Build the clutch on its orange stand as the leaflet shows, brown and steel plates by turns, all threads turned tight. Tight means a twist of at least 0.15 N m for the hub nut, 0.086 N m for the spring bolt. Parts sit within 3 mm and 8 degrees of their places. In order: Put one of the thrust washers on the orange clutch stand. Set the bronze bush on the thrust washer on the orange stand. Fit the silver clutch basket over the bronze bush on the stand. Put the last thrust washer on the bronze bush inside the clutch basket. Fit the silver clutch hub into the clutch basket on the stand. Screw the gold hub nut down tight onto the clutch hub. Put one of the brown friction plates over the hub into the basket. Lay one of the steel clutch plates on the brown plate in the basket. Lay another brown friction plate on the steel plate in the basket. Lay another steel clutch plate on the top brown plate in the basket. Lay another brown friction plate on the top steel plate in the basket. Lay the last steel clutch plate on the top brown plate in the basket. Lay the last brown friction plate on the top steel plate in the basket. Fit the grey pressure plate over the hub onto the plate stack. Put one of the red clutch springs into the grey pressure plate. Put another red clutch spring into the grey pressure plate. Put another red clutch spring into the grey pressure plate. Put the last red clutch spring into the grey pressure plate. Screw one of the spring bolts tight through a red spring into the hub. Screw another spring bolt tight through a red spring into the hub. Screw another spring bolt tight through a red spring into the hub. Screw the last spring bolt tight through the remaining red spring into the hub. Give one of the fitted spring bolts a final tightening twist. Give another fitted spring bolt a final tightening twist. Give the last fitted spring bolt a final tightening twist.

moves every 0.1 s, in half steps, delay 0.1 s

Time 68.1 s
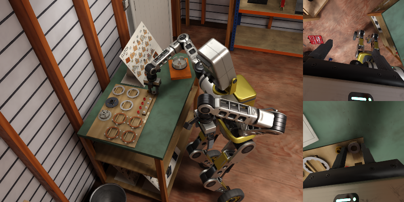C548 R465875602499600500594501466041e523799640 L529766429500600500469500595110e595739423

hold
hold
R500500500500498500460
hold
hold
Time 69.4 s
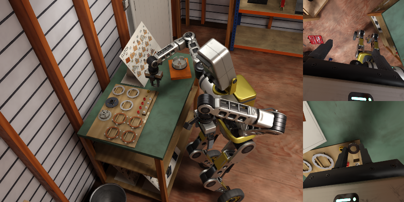C548 R472860610499600500594501467033e536798643 L529766429500600500469500595110e595739423

R567464575
R568468576e594498494
R569470578e592500488
R567472579e581498483
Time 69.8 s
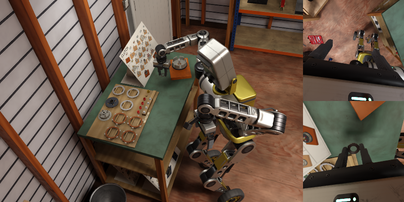C548 R487853627499600500594501467033e558797642 L529766429500600500469500595110e595739423

R566470577e574496480
R568470576e566498478
R568470576
R562474571
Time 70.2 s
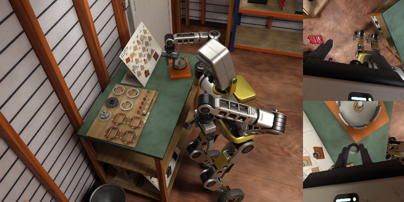C548 R501846645499600500594501467033e573796637 L529766429500600500469500595110e595739423

R556478565500500500500
R546490555
R537508543
R526522529
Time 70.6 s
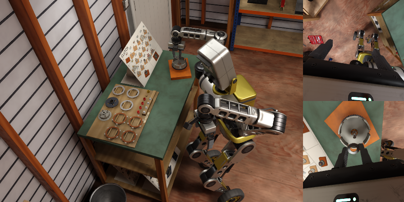C548 R512845657499600500594501467033e580795634 L529766429500600500469500595110e595739423

R512526514e505512497
R502520503e500512500
hold
R499502498
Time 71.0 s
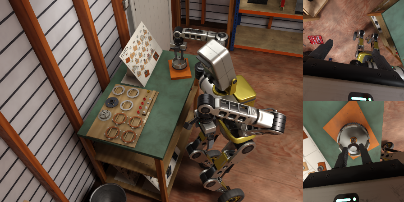C548 R513848659499600500594501467033e581797633 L529766429500600500469500595110e595739423

hold
R500500500
R500502500
R501506502
R501510502
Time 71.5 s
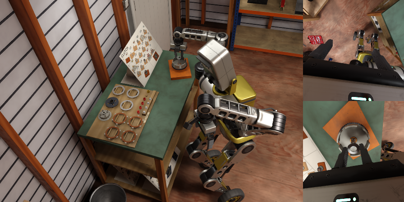C548 R513849659499600500594501467033e581797633 L529766429500600500469500595110e595739423

R501512502
R500512500
R500510500
R500510500
